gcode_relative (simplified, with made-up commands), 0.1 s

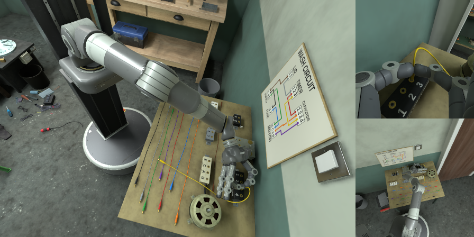R 874 131 77, 84 -47 -26, -47 -88 7, 0, tips 0 -14 159, 30 109 169, 0 7 160, -30 108 170. Base. Camera 706 -200 760, -31 45 -84, 71 70 11

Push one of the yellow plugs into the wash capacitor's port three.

G91 G1 X-0.9 Y-0.6 Z-3.0 A0.0 B0.0 C0.0 S0.4
M100 (thumb) 0.0 2.0 -1.0
M100 (middle) 0.0 -2.0 -2.0
M100 (ring) 0.0 1.0 -1.3
